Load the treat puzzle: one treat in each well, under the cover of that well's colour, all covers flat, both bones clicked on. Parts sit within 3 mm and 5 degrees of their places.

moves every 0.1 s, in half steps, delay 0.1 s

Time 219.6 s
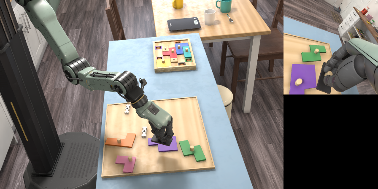C538 R497736493501600499587499450006t520543648i531567650m508569650r487550569e408703559

R519498603502492502500m500497498r500501498
R521500605502492500500
R521502605500492500500
R519502605500492502500
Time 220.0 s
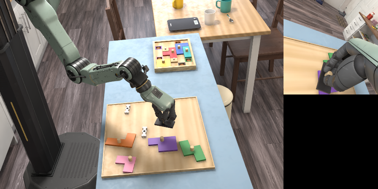C538 R501736513501600499589499454006t520543648i531567650m508569649r487551568e406710571

R519502605502492502500
R519500603502492500500
R519500603502492500500
R519500603502492500500
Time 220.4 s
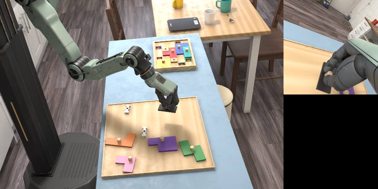C538 R505736537500600499592499460006t520543648i531567650m508569649r487551567e405714581

R521500605502492502500
R521500603500492502500
R519500603500492500500
R519502603502494500500
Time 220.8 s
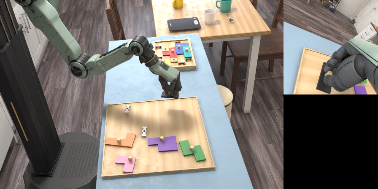C538 R509736560500600499594500465006t520543648i531567650m508569649r487551567e405715590

R519500601502494500500
R519500603502492500500
R519500603502492500500
R519500603500492500500
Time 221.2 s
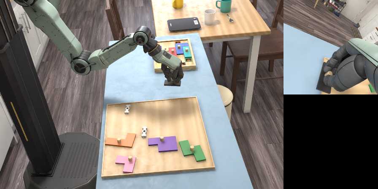C538 R513736583500600500595500470006t520543648i531567650m508569649r487551567e406716597

R519500603500492500500
R519500603502492500500
R519498601502492500500
R519500601500492500500
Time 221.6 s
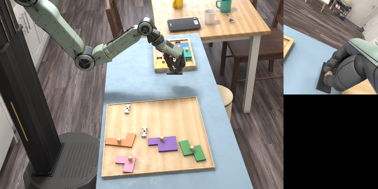C538 R517736606500600500597500476006t520543648i531567650m508569649r487551567e409714605

R519502601500494500500
R519504599502494500500
R518510593502492500500
R515522583
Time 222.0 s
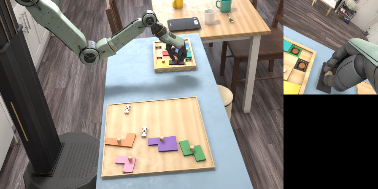C538 R521737628499600500598500481006t520543648i531567650m508569649r487551567e413712614

R512536571502494498500
R509540551
R504536526
R503526508500500500500
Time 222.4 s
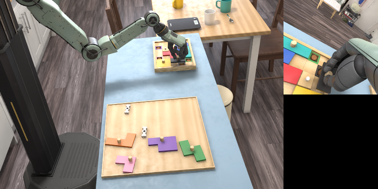C538 R523745640500600500599500484006t520543648i531567650m508569649r487551567e413711618

R500512500
R500502498
hold
hold
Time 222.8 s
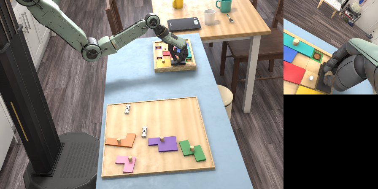C538 R523747640500600500599500484006t520543648i531567650m508569649r487551567e412711618

R500500500500498498500
R500502502502496498500
R500504504502496498500
R498508502
R498512502500498500500
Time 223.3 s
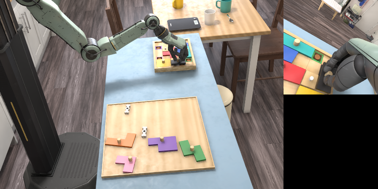C538 R523748641501600500599499486006t520543648i531567650m508569649r487551567e411712617

R500512500
R498510500
R496512500500502500500
R498508500
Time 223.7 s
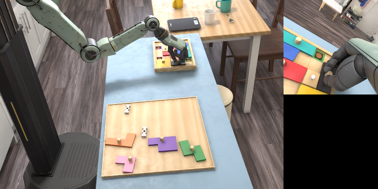C538 R523750641501600500599499486006t519543648i531567650m508569649r487551567e411712617

R500504500
hold
hold
R500502502500498500500
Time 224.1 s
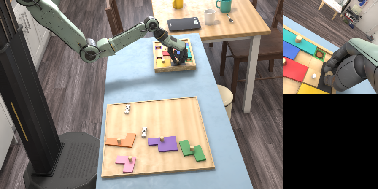C538 R523751641501600500599499486006t519543648i531567650m508569649r487551567e410712617

R502502502500496500500
Ri500497499r500501500
hold
hold
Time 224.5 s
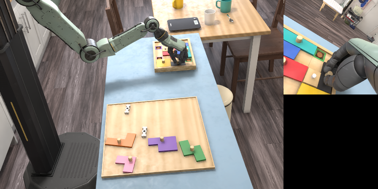C538 R523751641501600500599499487007t519542648i531567650m508570649r487552567e411712617

Rt500504499i499499499m500498499
Rt500499500i499500500m500499500r500499500
Ri500501500m500501500
Ri500501500
Rt500499500i500501500m500501500
Ri500502500m500501500
Rt501495500i500505500m500505500r500500501
Rt501492500i500509500m500508500r500499506
Rt501492500i500507500m500506500r500497507
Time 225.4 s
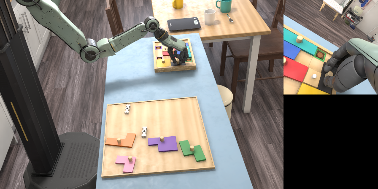C538 R523751641501600500599499488014t519539648i531571650m508574649r487551568e411712617

Rt501493500m500501500r500498508
R498490500r500499506
R498474498r500500504
R496458482500502500500t500503500
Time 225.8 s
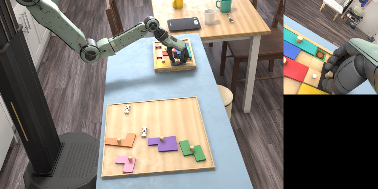C538 R523749641501600500599499488026t520531648i531576650m508577649r487548578e411712617

R492450457500506500500r500500501
R486456431500508502500t499504500
R482472413500510502500
R482486403498512500500r500500501
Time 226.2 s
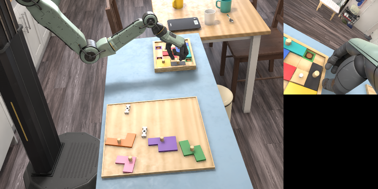C538 R520740629501600501598499483023t520535648i531576650m508577649r487548579e410713612

R479494399498514502500
R479498399500514502500
R481500397500512500500
R479502395498512500500
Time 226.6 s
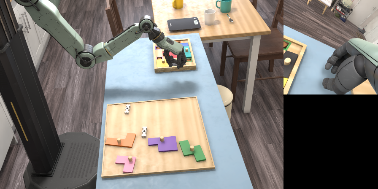C538 R516738607501600501596499473022t519535648i531576650m508577649r487548580e406716605

R479500397498514502500
R479500399500514502500
R479500399498512500500
R479500397498514500500
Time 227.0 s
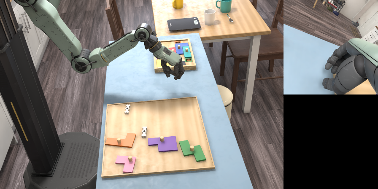C538 R512738584501600501593499463022t519535648i531576650m508577649r487548580e403717598

R481500397500514500500
R481500397500514500500
R479500397498512500500
R479500399498512500500
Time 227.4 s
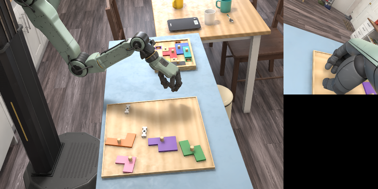C538 R507738561501600501589500454022t519535648i531576650m508577649r487548580e402717590

R479500397498514502500
R479500397498514502500
R479500397498514500500
R479498399498514500500
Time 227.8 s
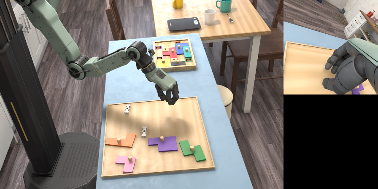C538 R502739535500600500583500444022t519535648i531576650m508577649r487548580e404715582

R479500399500514500500
R479502401500512500500
R480510405498512500500
R483518415498512500500
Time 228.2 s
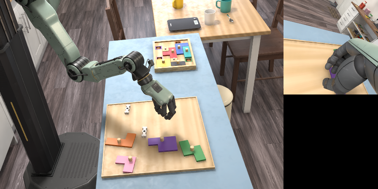C538 R498739515500600501578501437022t519535648i531576650m508577649r487548580e405711573

R486530427498510500500
R489534447498506498500
R494536472498504498500
R497526490
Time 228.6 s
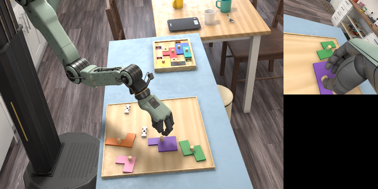C538 R496746500500600501574501433022t519536648i531576650m508577649r487548580e405710569

R500512498
hold
hold
R500512502
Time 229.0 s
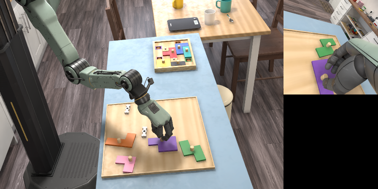C538 R496748500500600500573500432022t519536648i531576650m508577649r487548580e404710569

R500524502
R500526502500500502500
R500520500
R500512500
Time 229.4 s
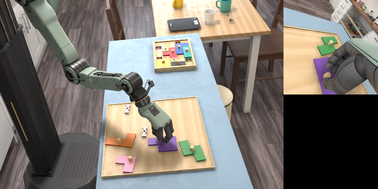C538 R496753500499600500574501432022t519536648i531576650m508577649r487548580e404710569

R498504500
hold
hold
Ri500499500m500499500
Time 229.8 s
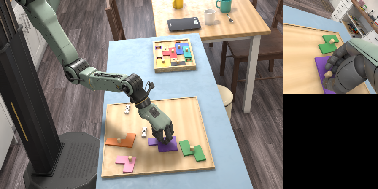C538 R495754500499600500573500432022t519535648i531576650m508577649r487548580e404711570

Rt500504500i500495500m500496500
hold
Ri500495500m500496500
Rt500503500i500495500m500496500
Rt500503500i500495500m500496500
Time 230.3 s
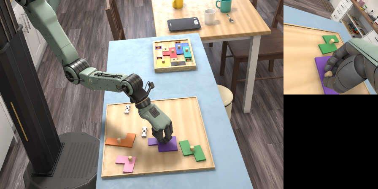C538 R495754500499600500573500432012t519540648i531570650m508571649r487548580e404711570

Rt500503500i500495500m500496500
Rt500499500i500499500m500495500
Rt500502499i499498499m500499499r500500499
Rt501507498i499497498m500499498r500500497
R500498500t501507498i499498499m500500499r500500496
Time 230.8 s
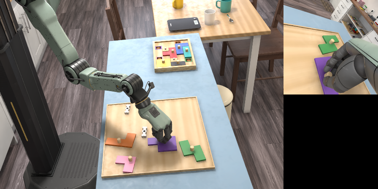C538 R495754500499600500573500432008t520541648i531567650m508569649r487548579e404711570

R500480500r500500496
R500460502i500497499m500498499r500500496
R501442516500496500500t500504499r500500497
R501432536500492500500m500497499r500500497
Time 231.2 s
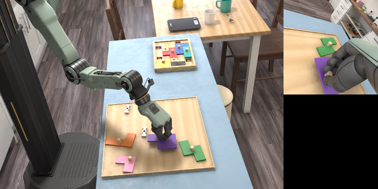C538 R496744502500600500575500434007t520542648i531567650m508569649r487548573e404710569

R501440562500486500500t500505499r500501497
R502460586500480500500t500506499i499496499r500501497
R503478600500476502500t501507498m499496498r500501497
R503490606502474502500r500501498
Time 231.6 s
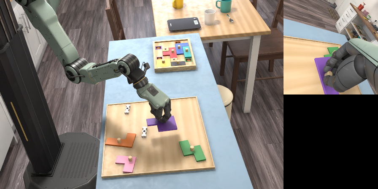C538 R496736519500600499583499444006t520542648i531567650m508569649r487549570e402713576

R503498606502474500500t501507498r500501498
R501502608502474500500
R502500610502474502500i499496499r500502499
R502500610502474502500
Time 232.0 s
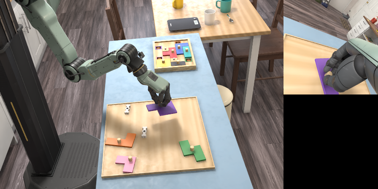C538 R496736542500600499592500461006t520543648i531566650m507569649r487551568e398718585

R504502610502474500500
R503502608502474500500
R501500608502474502500
R501500608502474502500
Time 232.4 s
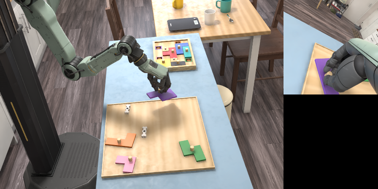C538 R496736569500600499598500482006t520543648i531566650m507569649r487552568e394720592

R502502610502474500500
R501500608502474500500
R503500606502474500500
R503500606502474500500
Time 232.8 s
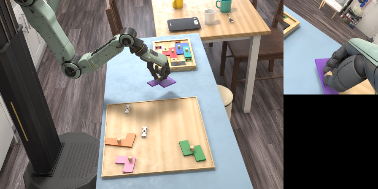C538 R496736590500600499600500499006t520543648i531566650m507569649r487552568e392721598

R501500608502474500500
R501500608502476500500
R501500608502476500500
R503500608502474500500
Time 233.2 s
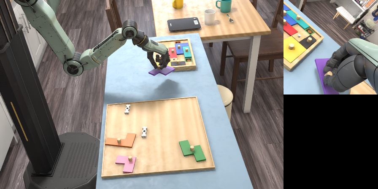C538 R496736618500600499598500521006t520543648i531566650m507569649r487552568e393721604

R503500606502474500500
R501500606502474500500
R501498606502474500500t499506499
R503498606502474500500
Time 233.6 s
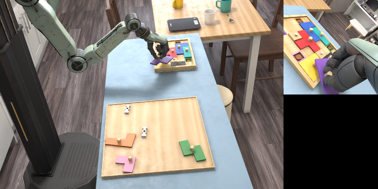C538 R497736639500600499593500538006t520543648i531566650m507569649r487552568e396720610

R503500606502476500500
R503500606502476500500
R501500606502474500500
R501500604502474500500
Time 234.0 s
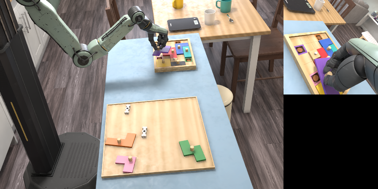C538 R497736663500600499583501555006t519543648i531566650m507569649r487552568e402717617

R503506600502476500500
R502514594502478500500
R501528580502482500500
R502538564502486498500
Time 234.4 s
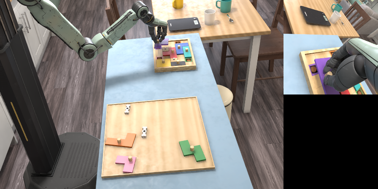C538 R497740683499600499573501568006t519543648i531566650m507569649r487552568e406713625

R501542538502490498500t501507498
R501534516
R502520504
hold
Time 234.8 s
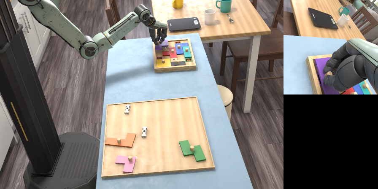C538 R497747689500600499570501572006t519543648i531566650m507569649r487552568e406713626

hold
hold
R500498500502500500500
R500498498504498500500
R500500498506498499500
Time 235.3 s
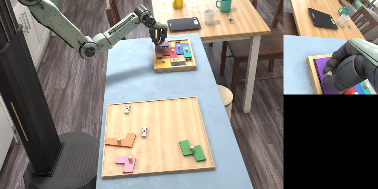C538 R497747689500600501570499572006t519543648i531566650m507569649r487552568e406713626

R500500498508498499500
R500500498508498499500
R500500498506498499500
R500502498504498500500
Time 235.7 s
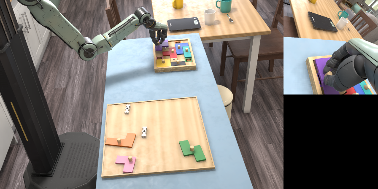C538 R497747689500600506568495573006t519543648i531566650m507569649r487552568e405714624

R500506500504500500500
R500510500
R500512500502500500500
R500510500
